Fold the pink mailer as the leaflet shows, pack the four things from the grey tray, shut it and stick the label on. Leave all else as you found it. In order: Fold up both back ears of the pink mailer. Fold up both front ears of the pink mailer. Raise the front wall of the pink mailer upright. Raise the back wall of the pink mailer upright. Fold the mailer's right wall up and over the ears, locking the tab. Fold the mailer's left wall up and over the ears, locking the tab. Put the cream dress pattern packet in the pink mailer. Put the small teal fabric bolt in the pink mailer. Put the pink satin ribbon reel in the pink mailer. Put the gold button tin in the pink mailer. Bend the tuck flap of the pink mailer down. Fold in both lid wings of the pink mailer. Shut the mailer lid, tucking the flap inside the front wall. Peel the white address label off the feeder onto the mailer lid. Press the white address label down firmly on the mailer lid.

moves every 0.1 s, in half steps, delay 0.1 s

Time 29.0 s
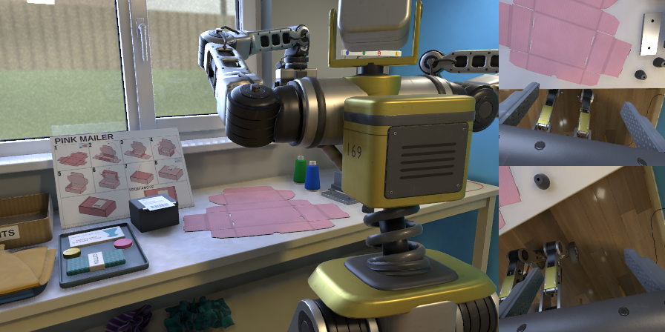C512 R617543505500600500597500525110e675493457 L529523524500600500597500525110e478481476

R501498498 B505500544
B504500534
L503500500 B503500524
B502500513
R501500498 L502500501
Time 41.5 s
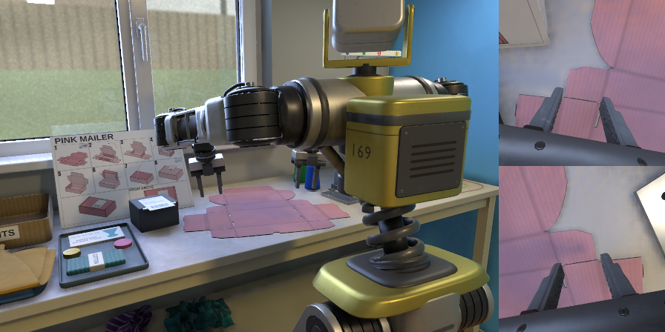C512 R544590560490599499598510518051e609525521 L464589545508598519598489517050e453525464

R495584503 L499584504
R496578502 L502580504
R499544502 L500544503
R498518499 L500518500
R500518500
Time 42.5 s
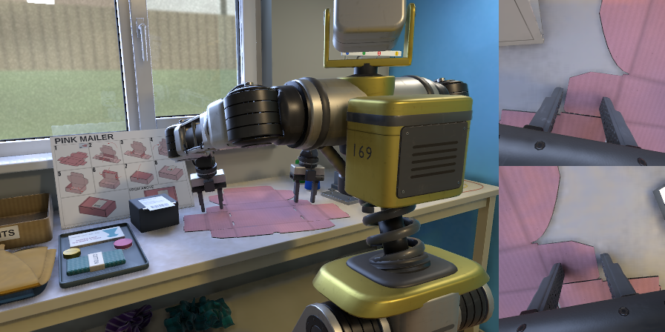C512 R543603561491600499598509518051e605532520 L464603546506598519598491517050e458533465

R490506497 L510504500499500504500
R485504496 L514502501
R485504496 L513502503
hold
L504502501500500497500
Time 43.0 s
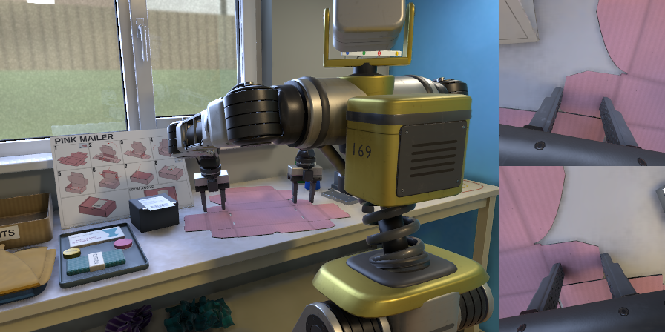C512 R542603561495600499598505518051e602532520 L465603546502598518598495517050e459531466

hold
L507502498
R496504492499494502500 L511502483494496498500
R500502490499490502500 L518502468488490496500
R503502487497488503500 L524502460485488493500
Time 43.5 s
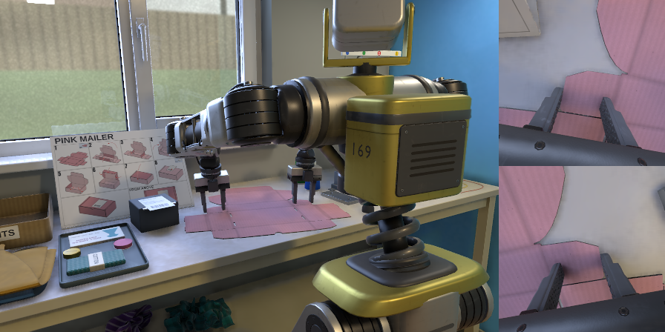C512 R542603560495600499598505520051e602532520 L466603544502599515598495520051e458531466

R504502485499486504500 L524502458483488492500
R504502485500486503500 L524502458485488493500
R503502487499488502500 L524502460485488493500
R498500490 L517498475
R495494493 L512492492
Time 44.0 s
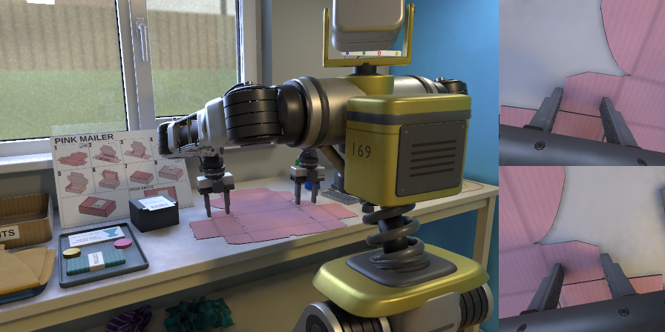C512 R544603558495600499595505531051e606532520 L470603533505600502595494531051e454531463

R491484495e499484504 L512482502500500497500
R487472494e499482504 L513474503
R482466493e500484503 L517468504
R479468491 L521468506
R481476492 L521476506
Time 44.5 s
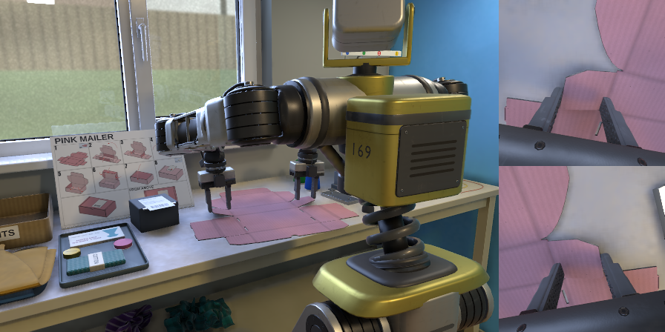C512 R544598557495600499595505531051e606529521 L471598533505600502595495532051e453529463

R487488494498498506500 L515488504501500496500
R503508500496498512500 L498508499504500488500
R517526504493498518500 L482526493507500482500
R517536504496500515500 L484538495504500485500
R507534503498502509500 L491534498502500491500
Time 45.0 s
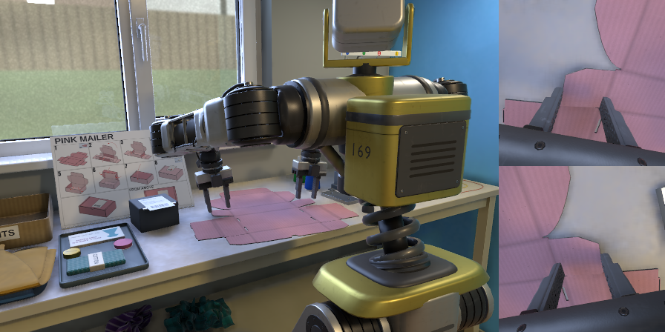C512 R545599558488599496594513531051e609529520 L470599532512599504594487532050e450529461

R502520501 L500522500
R500508500
hold
hold
R491504495 L507504503e503494505
R483502492 L515500507
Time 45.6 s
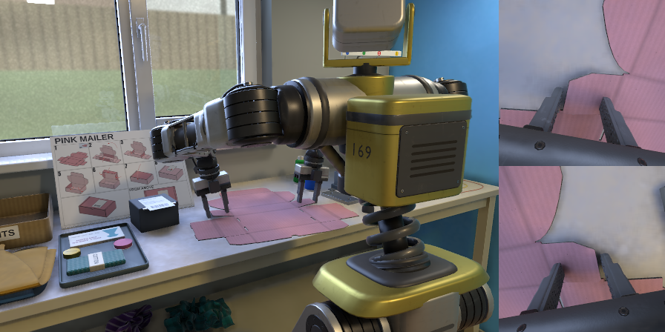C512 R545602558485599496594515531051e610532519 L470603532515599505594484532050e451532460

R481492492 L519490508
R484476495 L516476505
R476462491 L522462508
R470460489499498504491 L528460510503502497491
R470462489 L531462509
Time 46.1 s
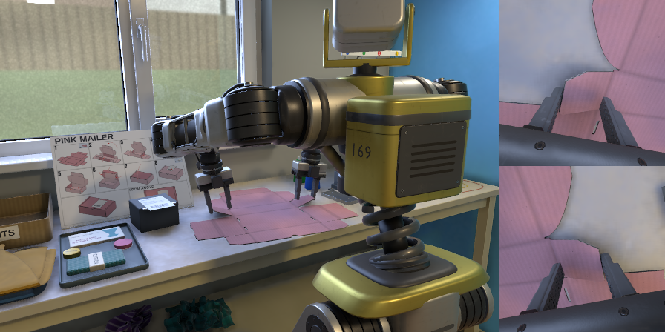C512 R542598557486599496594515531051e609530520 L472598533514599504594485532050e451529461

R469464491500500500476 L531466509500500500475
R465476490 L534476512
R462488490500500497488 L536486513497500503489
R462496487501500496500e461488504 L538496513
R460502486501500496500e460492502 L541504513499500504500
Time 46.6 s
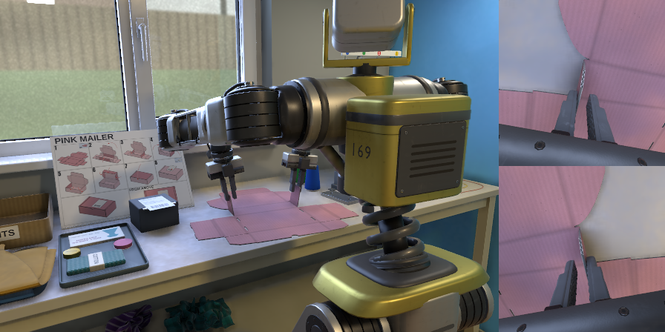C512 R534591554486599495594515531015e603528521 L481591536514599504594486531014e455526465

R457510486501500498500 L541512513502500501500
R456520485499500504504 L543520514501500496504
R462528487496500515500 L538528513504500485500
R468534489492500522500 L534532512508500478500
R478536492492500522500 L522536508508500478500
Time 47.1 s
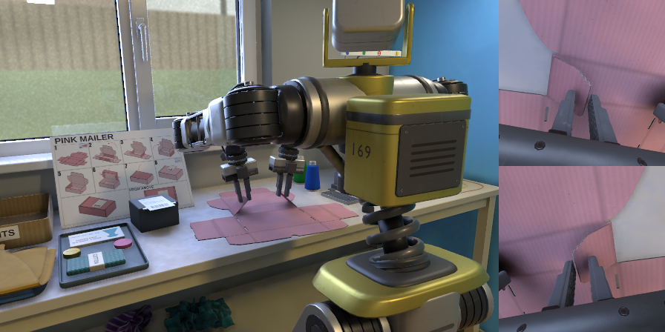C512 R522594550483598495593518531019e595529521 L492595540517598505593482531018e462529469

R485534496495500519500 L513534506507500482500
R494526498497500510500 L506526502
R498512499499500502503 L502510501
R504484501504500485500 L496484499494500513503e504476508
R515454504508500473500 L487452494492500527500e503450518
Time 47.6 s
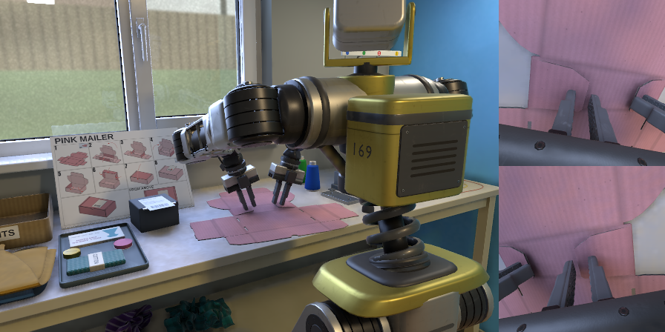C512 R519600549471595491590531530019e596535519 L496600541529595510590469530018e462535467

R528434510510500472500 L472432490492500529500
R541436513509500476490 L458436485491500524490
R555448518505500484500 L444450483493500515500
R565458521502500491488 L437458480497500507495
R579478517e564480503 L427478467
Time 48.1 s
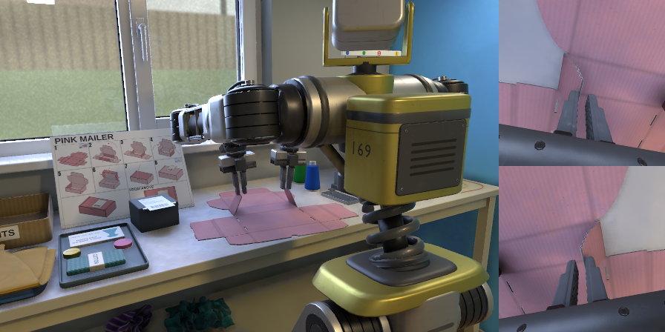C512 R528586552492600498595508531012e597524522 L487586538508600503594492532011e460523469

R591498511 L421498455499500502500
R595512494500500497500 L428512437497500503500e433496443
R594518475501500496495 L440518424499500504495e433496436
R592522466502500494500 L445520418499500504500e437500429
R591522463502500494500 L448522417497500503500e445504428
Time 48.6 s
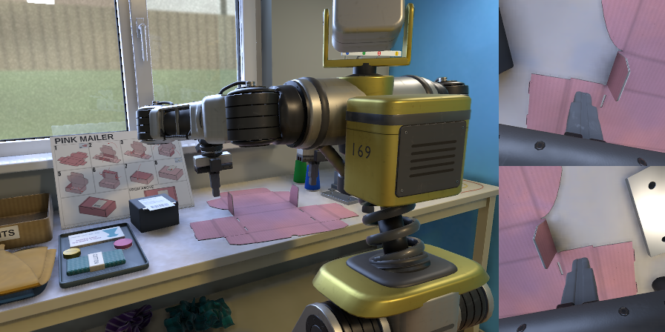C512 R552585552495600499595505531000e618522520 L468585524505600502595495532000e442521455

R591524463499500494500 L448524417496500505500e452502428
R589528466499500494500 L449528420498500506500e459504429
R577546477 L450544437e471510441
R562558490 L457558455499500502500
R535542498 L473544476
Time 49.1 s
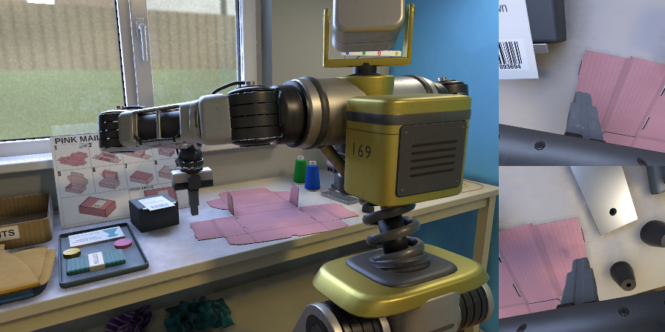C512 R576594543499600500595501531000e639523511 L454593503501600501595499532000e430522436

R512514502501500498500
hold
hold
hold
hold
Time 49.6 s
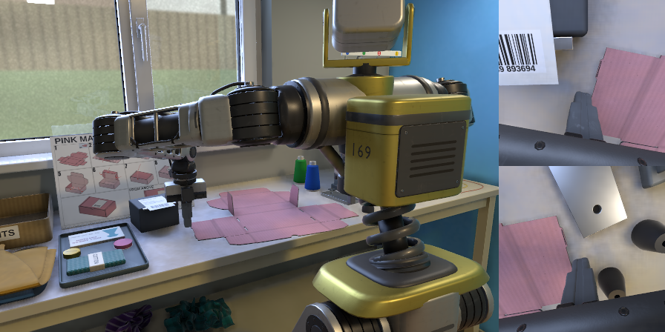C512 R580599543500600500595500532000e641524509 L450599500500600500595500532000e429524433

R497520500 L502520501
R493538499 L503538503
R488530496 L510530503
R484510495 L515510504
R485500496 L515498504
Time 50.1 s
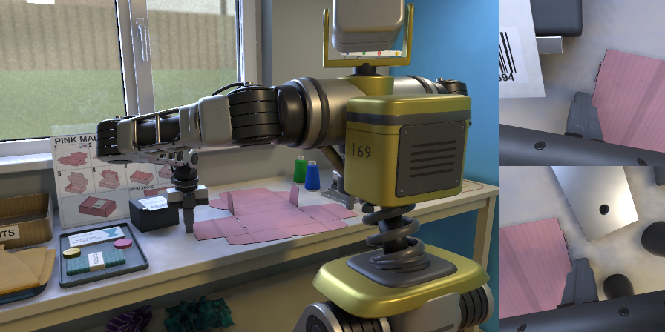C512 R579604543500600501595500531000e639526510 L452604500500600500595500532000e430527435

R488494496 L509492505
R485484496 L512482504
R484474495 L516474505
R478470492 L521470506
R473468492 L524468509
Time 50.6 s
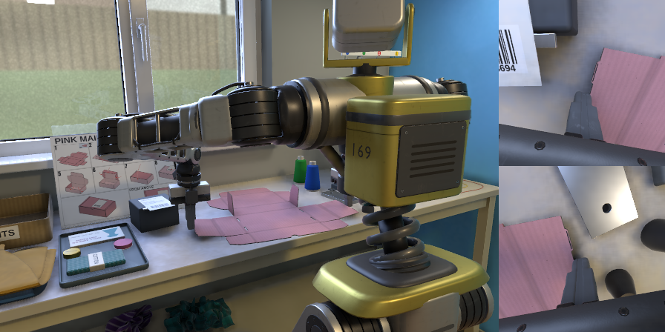C512 R578600542502600501595498531000e638526511 L453600500499600500595502532000e430526435

R469466491 L528468510
R468468489 L532470511
R466476488 L534476512
R472486490 L528486510
R498498499e507492498 L500498500e497492495
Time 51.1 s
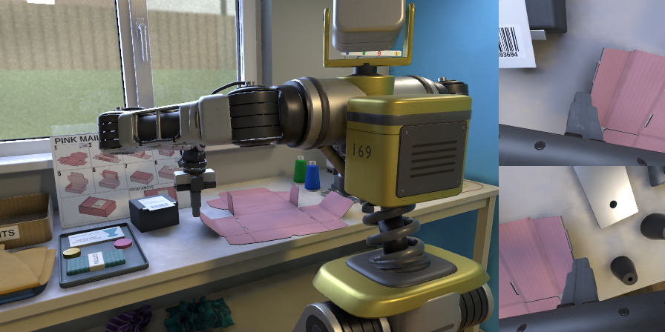C512 R573592541502600501595498531000e637523512 L457592502499600500595502532000e431523437

R528508510 L472508490
R544506515 L456506485
R543500507499500502510 L462498480501500498510
R520496465499500504509 L503496461501500496509
R497492421498500506513 L547494438501500496516
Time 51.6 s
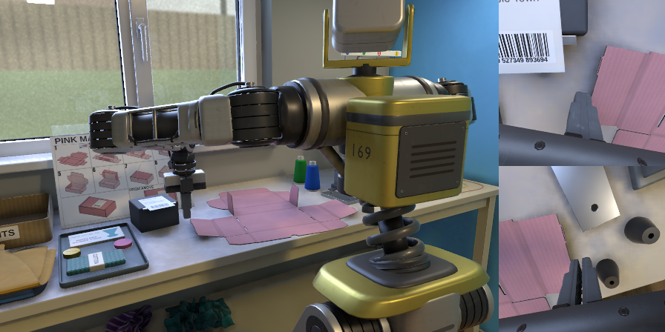C512 R581592542500600500595500531010e642522509 L450592498501600500595499532009e428522432

R488490400498500506500 L569492427502500494500
R482494401498500506516 L573494431502500494518
R465508413 L580506451501500496500e499502494
R445522428497500503518 L587522475501500496518e510508529
R428536450 L590536503500500497500e519524553
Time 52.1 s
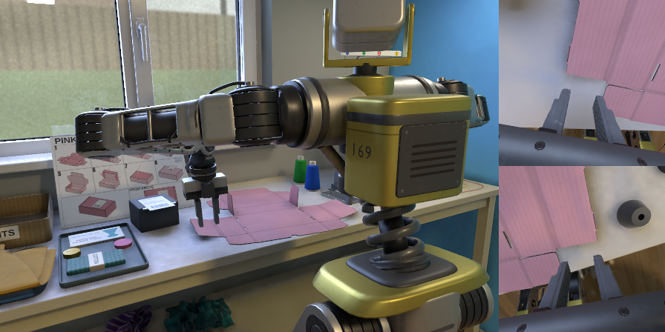C512 R574592517495600499595505532047e648522505 L470592482505600502595494531047e426522423

R424540467 L583540518e527534565
R450526483 L550526517e521522545
R482508493 Le507504516
R498500499
L500500500
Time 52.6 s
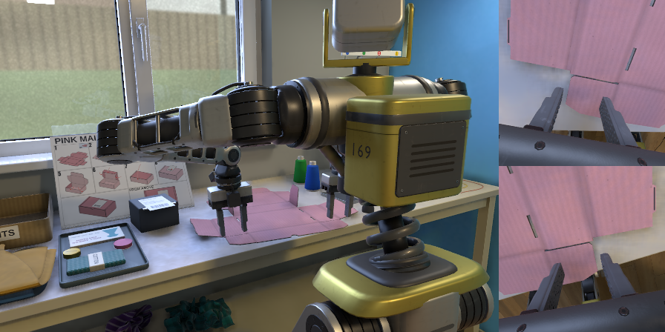C512 R562599511494600498595506531051e636529512 L484598485506600502595494532050e430527435

hold
hold
R499520502 L502520501
R494538501e492508504 L503538503
R490530497e485508506 L510530503
R485508496 L513508506
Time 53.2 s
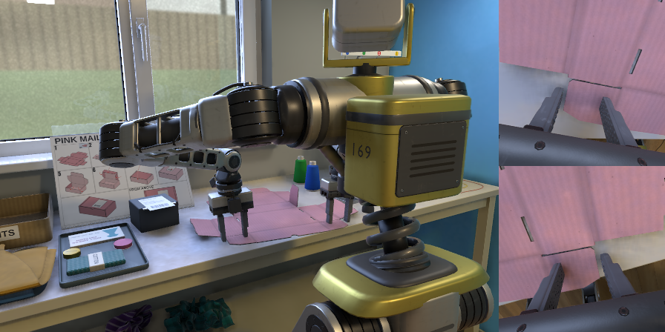C512 R561603511494600498595506531051e634530512 L485603485506600502595494532050e431529435

R485500496 L513498506
R488494496 L507492503
R488482496 L509482502
R485472496 L513472503
R483468496 L518468507
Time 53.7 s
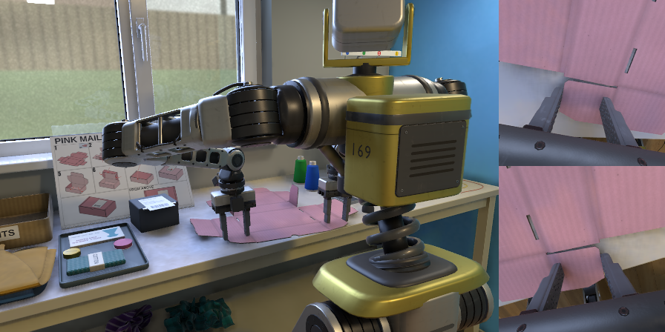C512 R560601510496600498595505531051e632530513 L486601485505600501595495532051e432529437

R479468494 L521468506
R481476492 L521476506
R487488494499500507500 L515488504502500494500
R503508500497500513500 L497510497506500487500
R519526505495498519500 L482528493506500479500
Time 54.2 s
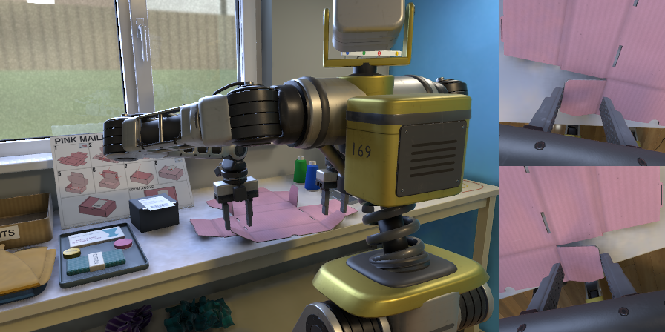C512 R558596510494600499595506531051e631528514 L487595486505600502594494532051e432526439

R516536505495498516500 L484536495505500484500
R507534503495500509500 L493534499503500493500
R500522500 L498522499
hold
L500502500498500499500
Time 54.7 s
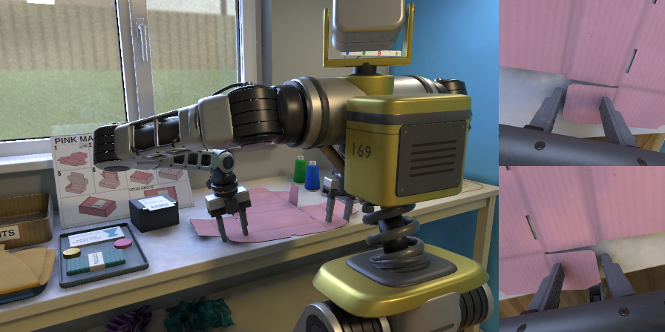C512 R561602511485599495594516531051e639530510 L485603485515599505594484532050e430530431

hold
hold
R491504498 L509504502
R483502496 L516500505
R478490495 L519490505
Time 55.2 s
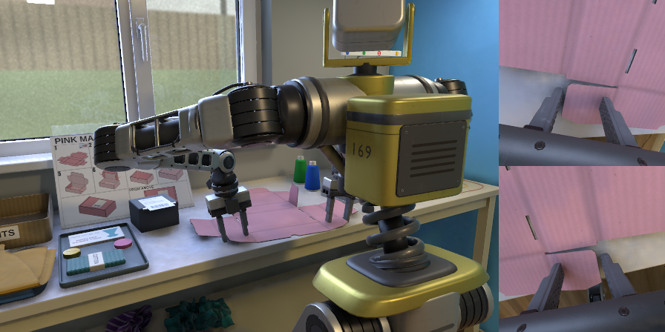C512 R560602511486599495594515531051e638530510 L486603485514599505594485532050e430530432

R484476495 L516476505
R476464491 L523464506
R470460489499498504491 L529460508503500497491
R470462489 L528462510
R469464491502500501484e477486515 L530466511501500498484e507486523
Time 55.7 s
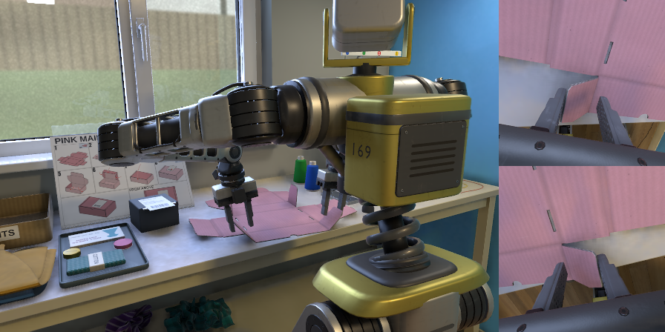C512 R555595509486599495594515532042e635529512 L490595487515599505593485532042e431528435

R468476489e467490519 L532474511499500502500e513484531
R463488488500500497489 L537486512497500503489
R462496487501500496500 L540496514499500504500
R460502486501500496500 L540502514
R457510486500500500500 L540512514
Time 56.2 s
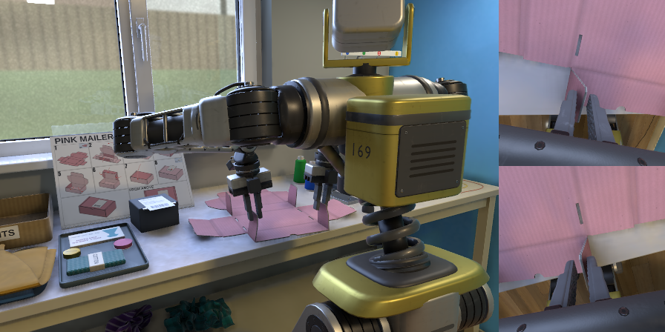C512 R546591506488599496594513532016e625528517 L500591490512599504594487532015e435526444

R457520486499500504504 L542520515501500496504
R462528487496500515500 L540528514504500485500
R466534488492500522500 L534532512508500478500
R478536492492500522500 L523536506508500478500
R488536496493500518500 L512534504507500482500
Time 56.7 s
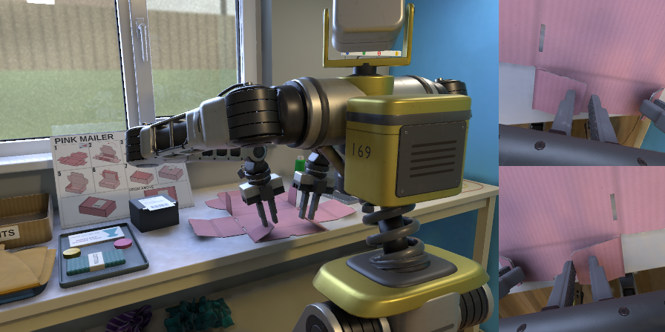C512 R535597503477597492592524531020e618533517 L510597494523597508592475532019e440532448

R494526498497500510500 L506524502503500490500
R498510499500500503500 L502510501501500498500
R504484501503500487500 L496484499494500513500
R513452506507500472500e461460523 L488454496492500527500
R527432511510500472500 L473434492490500528500
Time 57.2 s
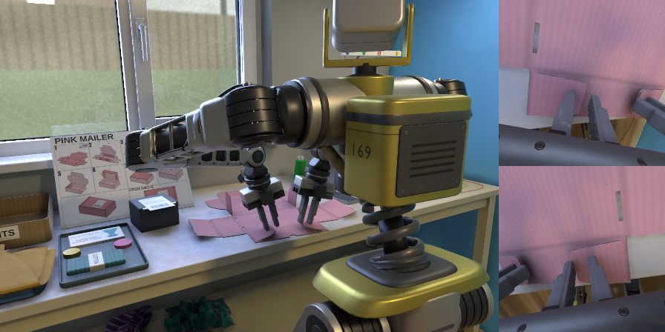C512 R535598502478597492592523531020e619536516 L510598494522597507592477532019e440534447

R541436513509500476493 L458436485491500524492e494446511
R553448517504500485500 L445446482496500515500e477452484
R556458519503500493500 L444458481497500507500
R537476512 L464476487
R512492504 L488492496
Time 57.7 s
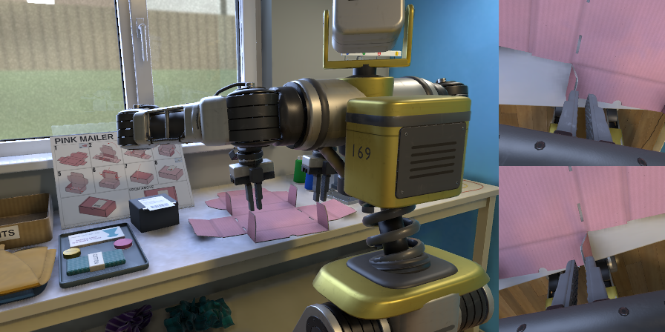C512 R547583507493600499595507532013e621525519 L498583490507600502594493533011e437522447

hold
hold
hold
R477502515502468504516 L498500499502538501515
R455504531505434507533 L495500496502576504530
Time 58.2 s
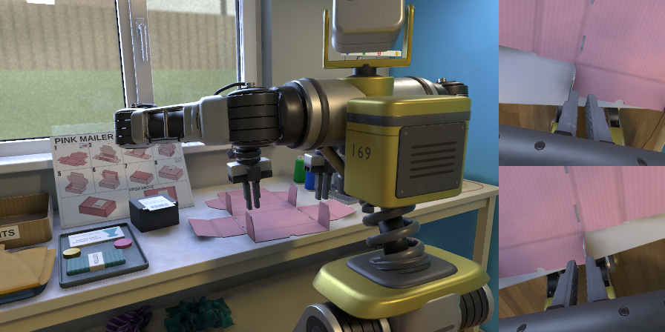C512 R547583507493600498593507535013e623524518 L498583489507600502595493529017e436522446

R444506537507420508500 L495500493502590504500
R444506537507420508517e458494510 L497500495502590504515
R443508533507422511500 L497498495502590504500
R438512530508422512518 L497498495502590504514
R431526519509424515500 L497500495502590504500e499490502
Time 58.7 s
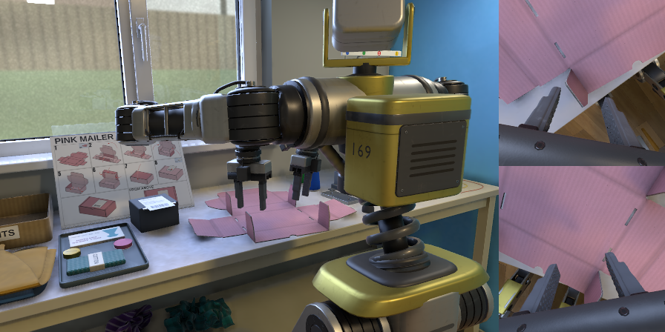C512 R532585517486599496546510588077e613524521 L497583488503600499586497448069e436520447

R420538510509428520519 L495504496502588504509
R417544505510430523500 L497526497502576504500
R418546503510434523509 L497544500502558501500
R433550500508446519500 L496534502500532500500
R454554497507462513500 L497512500
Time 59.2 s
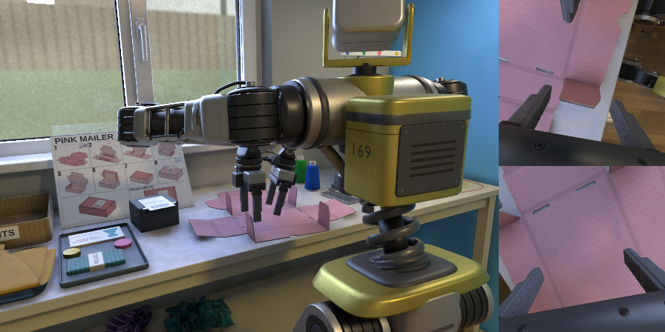C512 R511596519472596491481504598109e598531520 L496589487500600499534499406079e437521448

R480552497504480508500e483524492
R497546497502492504500
R504534498
R505534497 L500502503500500500500
hold
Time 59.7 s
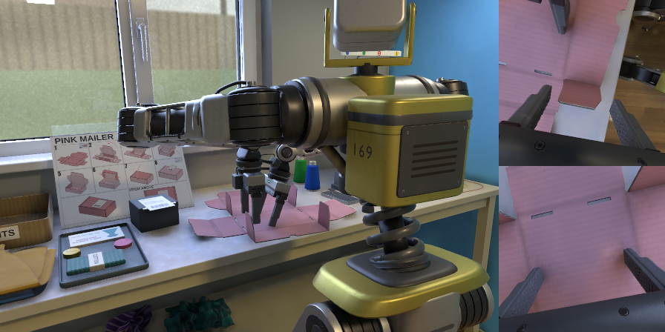C512 R506602519468594489468500595109e594536519 L496589487500600500533500405079e437522448

hold
hold
L497500503
L496514505e500500500
L495542509e506512505
L496546512
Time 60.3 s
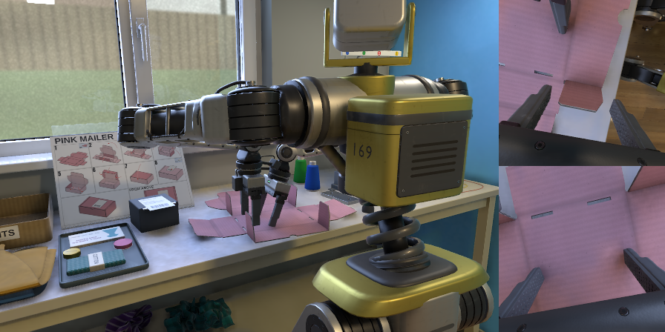C512 R506602519468594489468500595109e594536519 L495591487500600500533500405079e437522448

L495524516
L493500518
L493486515
L493482518
L491482521
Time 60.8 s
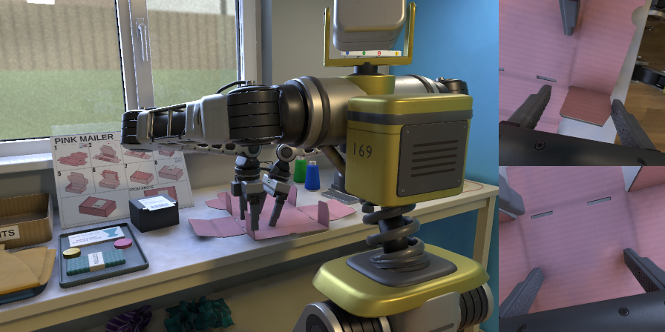C512 R506602519468594489468500595109e594536519 L495594490500600499532499405080e438524449

L490482525
L489480530
L488480534
L486482537
L483486540
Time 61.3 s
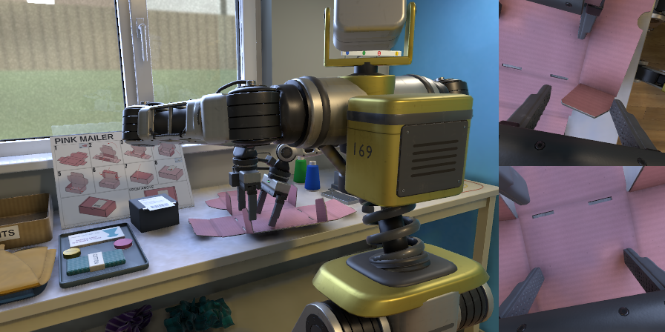C512 R506602519467594489468500595109e594536519 L493589495501600498532498405080e439521450

L482488545
L482494545
L482500545
L483506543
L483512543
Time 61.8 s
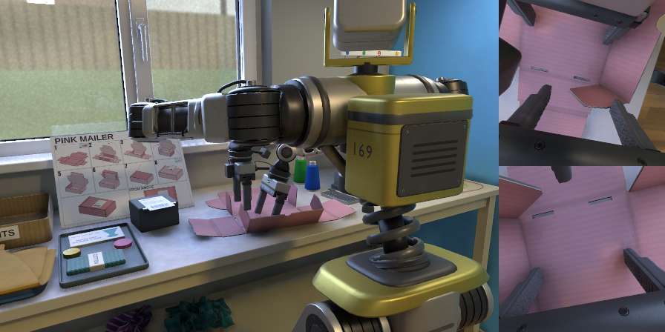C512 R506602519467594489468500595109e594536519 L490585505500600498533498405080e441519453

L484518539
L487524533
R503514500 L491524521
R495476506 L495520509
R491434508
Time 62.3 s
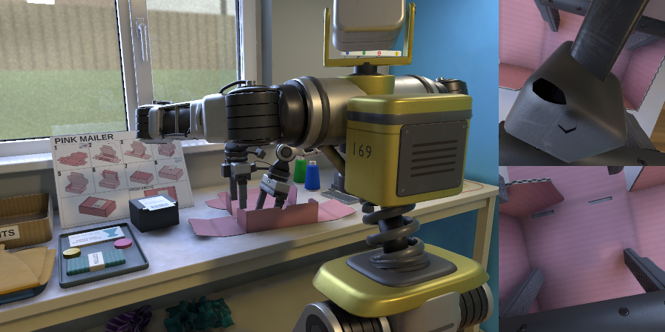C512 R506602519469594489467500595109e594536519 L487588513500600499533499406079e444521456

R495400503
R509410482
R519438454e521464509 L500514497
R519464451
R510486475
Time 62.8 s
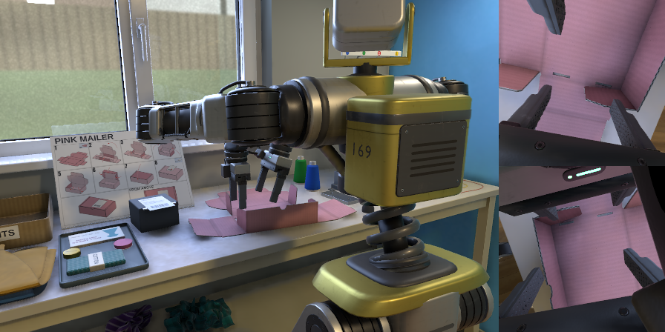C512 R508582513469594489467500595109e596526521 L487588513500600499533499405079e444521457

hold
hold
hold
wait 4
R497534503500502500500
R496564505
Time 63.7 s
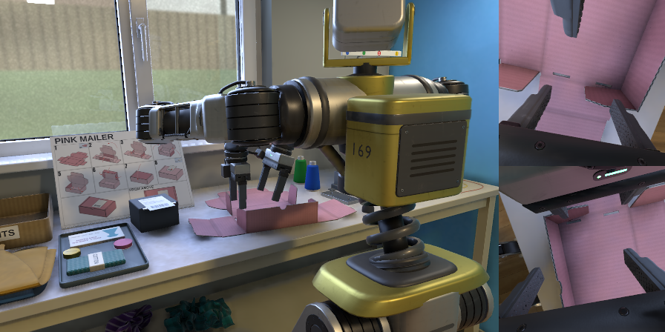C512 R508581512469594489468500595109e597525521 L487588513500600499533499405079e444521457

R498578506
R498576506
R498564509
R497550510
R500544503 L500510497
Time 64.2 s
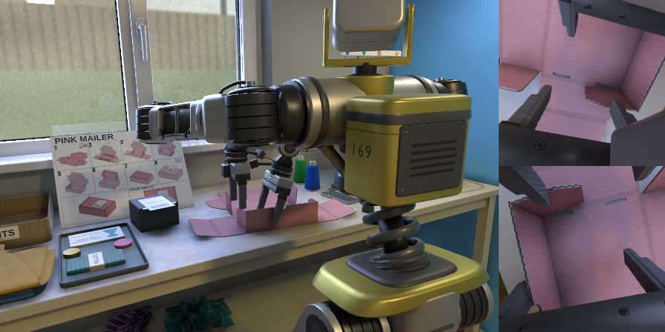C512 R508599513469594489468500595109e596535519 L487588513500600499533499405079e444521457

R505542497 L500502497e497494497
R507538498 L500480497e494482495
R508536496 L497460507
L483470543
L473492578
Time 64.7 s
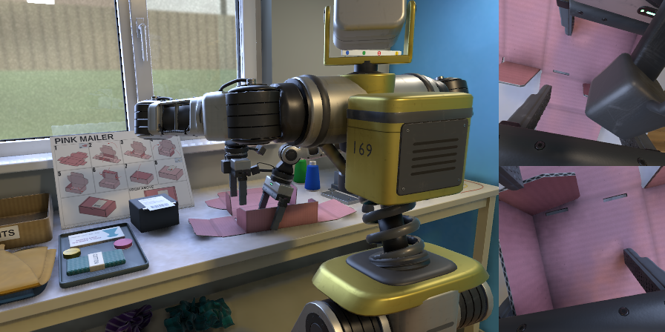C512 R507603514467594491469498595109e596537518 L487583513500600500533500405079e444518456

L469504593
L469508593500502500500
L473528576
L480546553
L489536530
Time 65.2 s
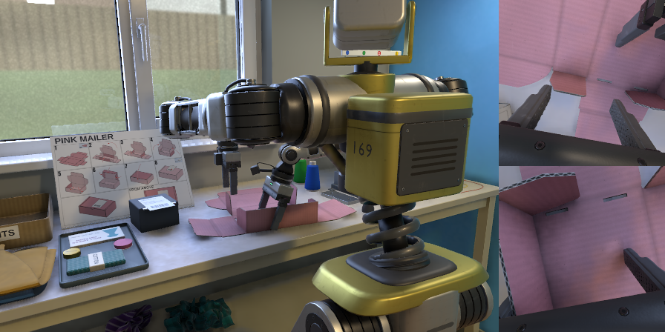C512 R507603514467594491469498595109e596537518 L479584534500600499532499405079e456520467

L496516512
hold
hold
hold
hold
L498504506
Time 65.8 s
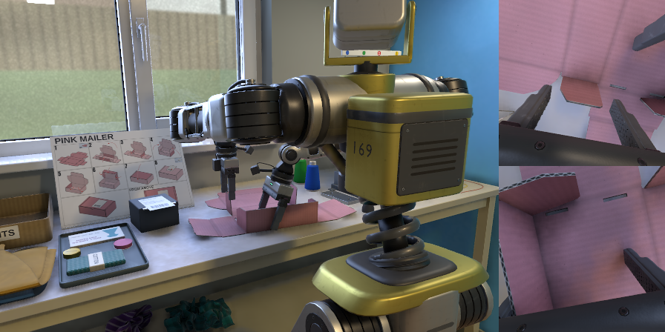C512 R507603514467594491469498595109e596537518 L478588537500600500532500405079e460523469

hold
hold
L500504503
hold
L499506502
L499516502
